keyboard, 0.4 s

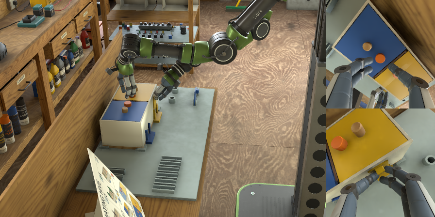R -59 964 1807, -49 85 18, 57 16 81, 4, tips 0 -11 144, 12 16 147, -12 4 143. L -187 882 1704, -1 100 -1, -51 0 86, 33, tips 0 26 145, 12 -25 147, -12 -25 146. Base. Camera 1089, -2 49 87, 100 4 0

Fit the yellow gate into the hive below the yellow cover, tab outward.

R> f24 s1 x4 thumb 0 -1 1
